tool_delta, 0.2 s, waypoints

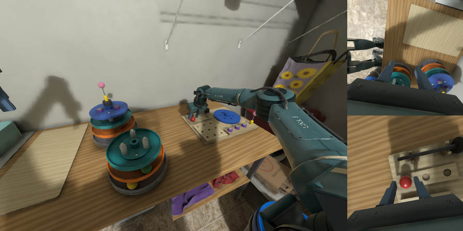R 127 413 634, -14 94 32, 93 1 37, 46. L -394 132 219, 1 100 0, -37 0 93, 54. Base. Camera 463, 0 54 84, 100 0 0

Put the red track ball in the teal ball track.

R495500514 L500500500 B500500500
